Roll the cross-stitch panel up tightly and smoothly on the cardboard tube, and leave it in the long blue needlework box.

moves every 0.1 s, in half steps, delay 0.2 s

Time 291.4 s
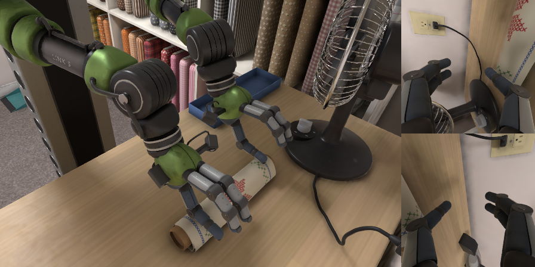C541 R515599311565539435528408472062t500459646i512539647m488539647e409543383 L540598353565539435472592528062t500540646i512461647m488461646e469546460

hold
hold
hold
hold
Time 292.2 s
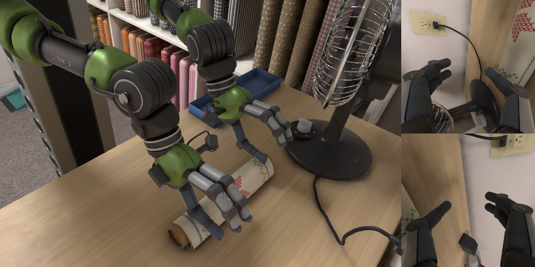C541 R515598311565539435528408472062t500460646i512539647m488539647e409543383 L540598353565539435472592528063t500540646i512461647m488461646e469546460

R409472541505500506500 L459480494517500518500
R385484543507500508500 L456494482523500522500
R376494541508500509500 L458504473527500528500
R373498542508500509500 L459512469528500529500
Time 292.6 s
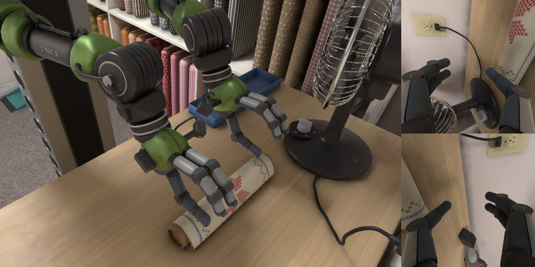C541 R510594314565540435528409471062t500460646i512539647m488539647e401545387 L537595354564542436470591530066t500542646i512459647m488460646e468546461

R373500542510500510500 L460514467528500529500
R373498545510500510500 L460516467528500529500
R372498543510500510500 L460514470528500529500
R373498545508500509500 L460514470528502529500
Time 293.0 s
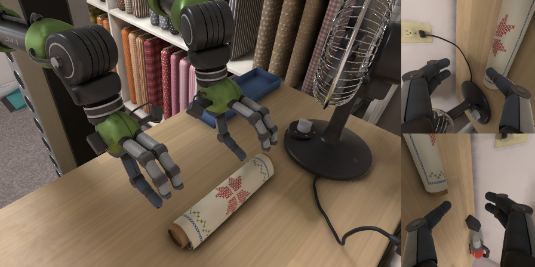C541 R488593321562547438534412467062t500460646i512539647m488539647e385547396 L530596349556561444456579543066t500542646i512459647m488460646e471544452

R377500543508500509500 L460514470528502526500
R394500538507500508500 L465512471525500524500
R415498529505500506500 L472510477520500520500
R447498520 L482506487514500515500
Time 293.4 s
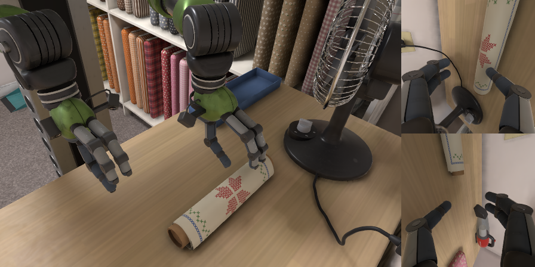C541 R468593328560554441538416462062t500460646i512539647m488539647e371546406 L523599345545577455446564554066t500542646i512459647m488460646e475539440

hold
hold
L499498502500500500500
R499498502
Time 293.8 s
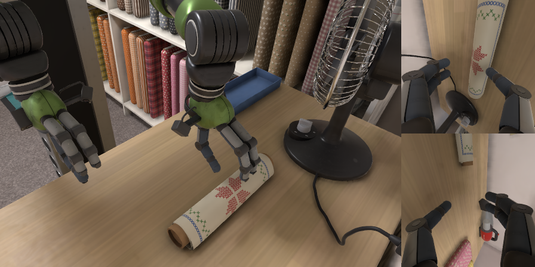C541 R457593332559557442540418460062t500460646i512539647m488539647e365544412 L520601342538584462440554560066t500542646i512459647m488460646e478535432

hold
L499502502502500501500
L497516500507500508500
L497532500513500512500
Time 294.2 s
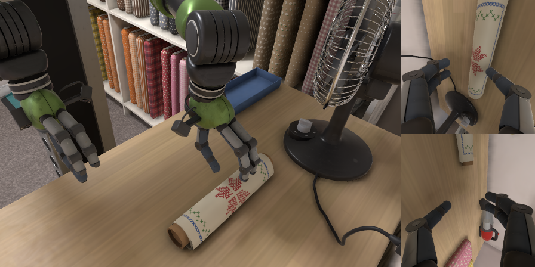C541 R457593332558557442541418460062t500460646i512539647m488539647e365544412 L519601341538585462440553560066t500542646i512459647m488460646e478535432

L497544500515500516500
L498548499515500514500
L500548500513500512500
L501546498512500511500
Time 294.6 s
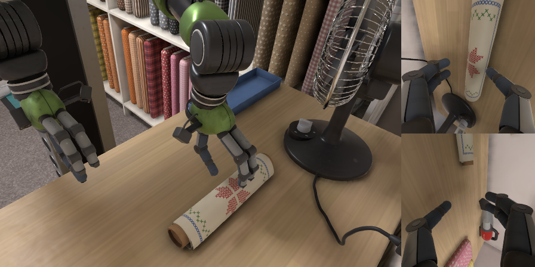C541 R457593332558557442541418460062t500460646i512539647m488539647e365544412 L519605341533588467438547563066t500542646i512459647m488460646e480532428

L501544498510500510500
L503538500508500509500
L502526501507500508500
hold
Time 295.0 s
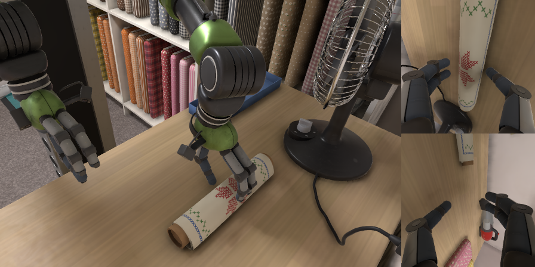C541 R457593332558557442541418460062t500460646i512539647m488539647e365544412 L519613341527592473435538565066t500542646i512459647m488460646e484525420

hold
hold
hold
hold
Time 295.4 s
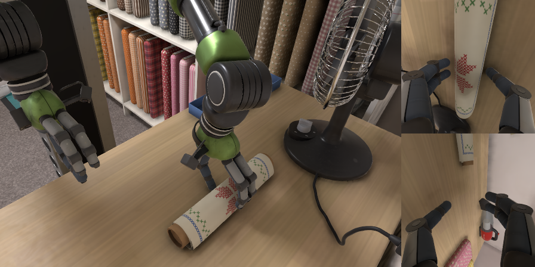C541 R457593332558557442541418460062t500460646i512539647m488539647e365544412 L519617340524594476434534567066t500542646i512459647m488460646e487519414

hold
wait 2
L499496504
hold
hold
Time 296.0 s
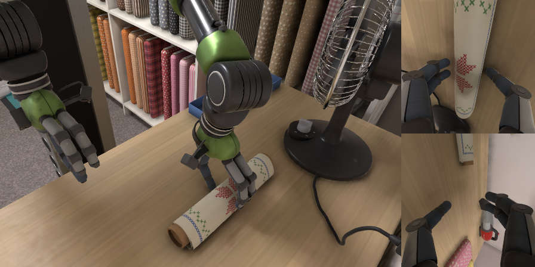C541 R457593332558557442541418460062t500460646i512539647m488539647e365544412 L519617341524594476434534567066t500542646i512459647m488460646e487519413

hold
hold
Lt500495500i500505500m500505500
hold
Lt500495500i500505500
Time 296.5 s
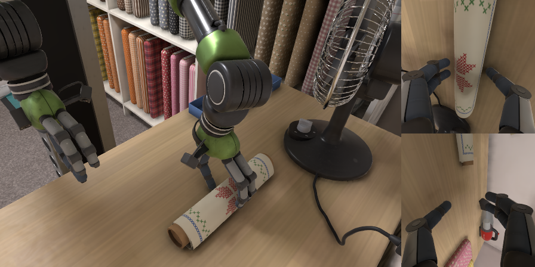C541 R457593332558557442541418460062t500460646i512539647m488539647e365544412 L519616341524594476434534567066t500542646i512459647m488460646e487520414

Lt500495500i500505500m500505500
Lt500495500i500505500m500505500
Lt500495500i500505500
Lt500495500i500505500m500505500
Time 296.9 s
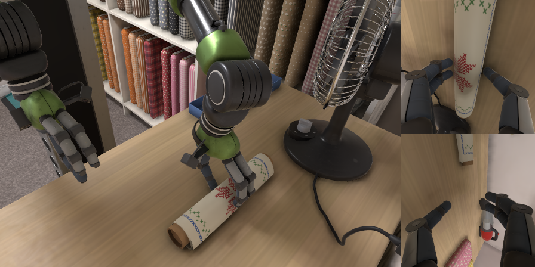C541 R457593332558557442541418460062t500460646i512539647m488539647e365544412 L519616341524594476434534567055t500536646i512464647m488465646e487520414

Lt500495500i500505500
Lt500495500i500505500m500504500
Lt500495500i500505500m500504500
Lt500494500i500506500
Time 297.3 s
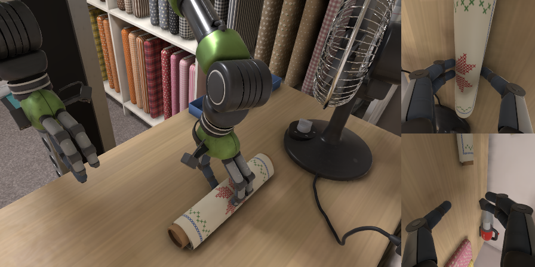C541 R457593332558557442541418460062t500460646i512539647m488539647e365544412 L519616341524594476434534567044t500531646i512470647m488470646e487520414

Lt500499499m500505500
Li500502499
Lm500506500
Lt500499500
Lm500506500
Lt500497500i500502500m500503499
Lt500492498i500505499m500506498
Lt500488497i500509498m500510497
Lt500488497m500511497
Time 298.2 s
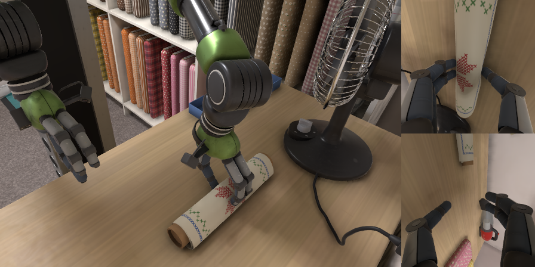C541 R457593332558557442541418460062t500460646i512539647m488539647e365544412 L519616341524594476434534567044t500532646i512471647m488472647e487520414

Lt500488497
hold
hold
Lt500497499i500503499m500504499
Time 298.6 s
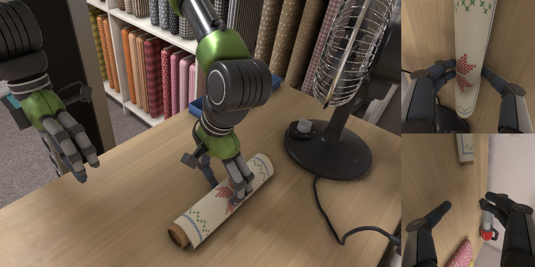C541 R457593332558557442541418460062t500460646i512539647m488539647e365544412 L519616341524594476434534567043t500531645i512471647m488471647e487520414

Lt500492499i500506499m500507499
Lt500488497i500509498m500510497
L498488503497500498500
L495470506494500495500
L486452519492500491500
L470440543490500490500m500510498
L451442571492500491500
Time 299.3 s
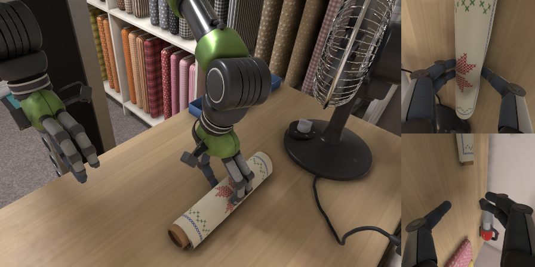C541 R457593332558557442541418460062t500460646i512539647m488539647e365544412 L519616341524594475434535566043t500531645i512471646m488471647e486522417

L436452597493500492500
L428464616495500494500
L428472629496500495500
L439478634495500496500
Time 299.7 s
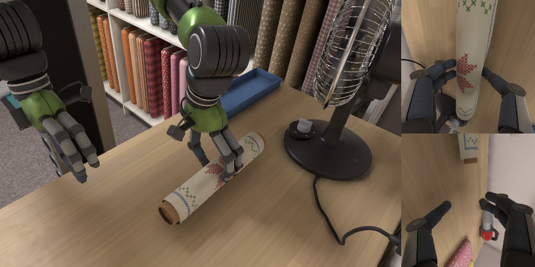C541 R457593332558557442541418460062t500460646i512539647m488539647e365544412 L513607349529591471436541564043t500531645i512471647m488471647e477536434

L459482640
L487486643
L515492642
L542496637
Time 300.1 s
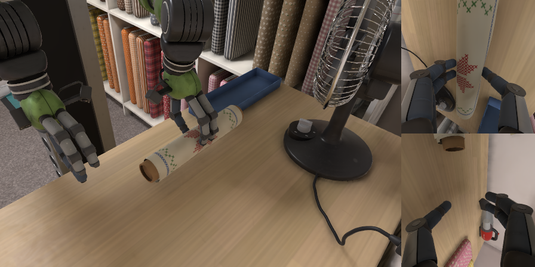C541 R457593332558557442541418460062t500460646i512539647m488539647e365544412 L503603369531590468437544563043t500531645i512471646m488471647e468545457

L561502631
R499500502 L573504628503498500500
L579506625503498500500
L580506623
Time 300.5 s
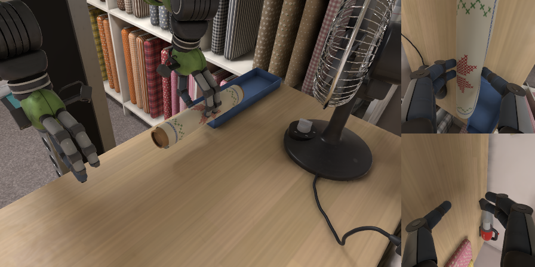C541 R457593332558557442541418460062t500460646i512539647m488539647e365544412 L507602388531589468437545563042t500531645i512471646m488471647e462547474

L580506623503500500500
L581504624
L581504624503500500500
L576506615
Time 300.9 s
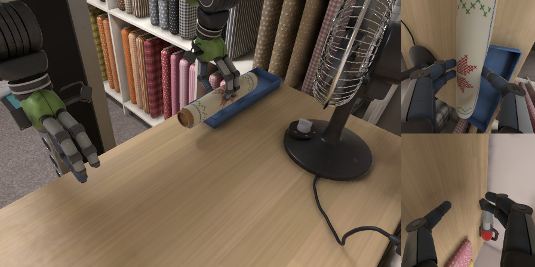C541 R457593332558557442541418460062t500460646i512539647m488539647e365544412 L521603410531590469436544563042t500530645i512471646m488471647e457547480

L564506598503498500500
L547504571
L527502541
L511500518
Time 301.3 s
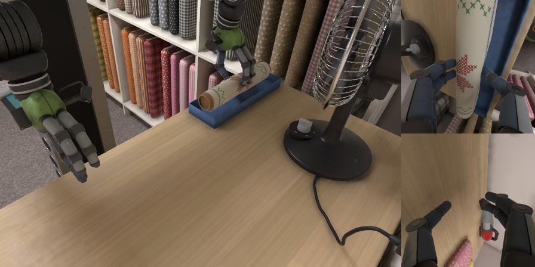C541 R457593332558557442541418460062t500460646i512539647m488539647e365544412 L533604429530590469436543564042t500530645i512471646m488471647e454547480

L502498507
hold
hold
hold
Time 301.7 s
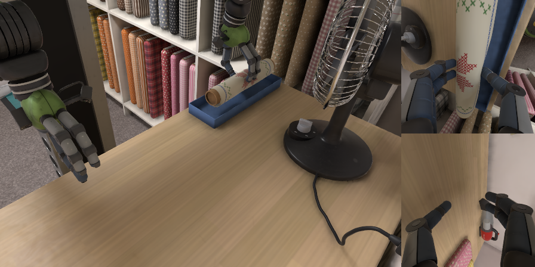C541 R457593332558557442541418460062t500460646i512539647m488539647e365544412 L536605434530590470436543564042t500530645i512471646m488471647e454547479

hold
hold
L498500499
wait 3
L496516502505500506500
L495532504510500510500
L496544502512500514500
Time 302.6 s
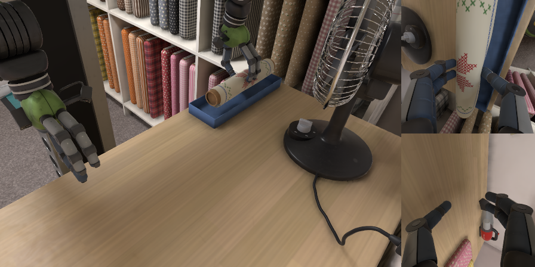C541 R457593332558557442541418460062t500460646i512539647m488539647e365544412 L537605433531590470436543564042t500530645i512471646m488471647e454547479

L499546502512500511500
L500542500512500511500
L500534500512500511500
L500522500510500510500
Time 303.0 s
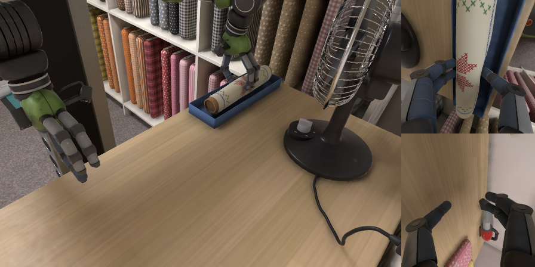C541 R457593332558557442541418460062t500460646i512539647m488539647e365544412 L536612434524594476433534566042t500530645i512471646m488471647e458547477

hold
hold
hold
hold
